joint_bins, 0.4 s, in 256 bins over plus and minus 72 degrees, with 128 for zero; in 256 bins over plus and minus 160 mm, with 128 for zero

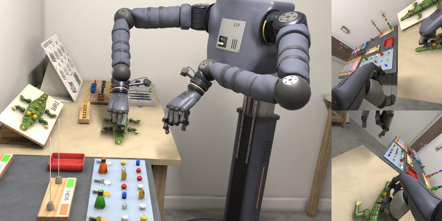R joints 84 44 -123 101 67 -15 12, 491 -125 29, 2 3 -100, 51 86 4, 2, tips 18 34 106, 18 57 107, 7 45 63, -10 42 56, -22 42 51. L joints 57 40 -87 130 22 -91 88, 420 100 103, 0 0 -100, -100 0 0, 34, tips 15 -13 124, 15 -80 125, 6 -43 74, -10 -41 66, -21 -39 60. Torso joints 794. Base. Camera 1177 1020 527, -58 -76 -29, -81 59 9

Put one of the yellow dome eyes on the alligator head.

128 128 128 128 128 128 128 10 128 122 130 127 134 131 128 128 128 128 128 128 128 128 128 128 128 128 128 128 128 128 90 128 128 128 128 128 128 128 128 128 128 128 128 128 128 128 128 128 128 128
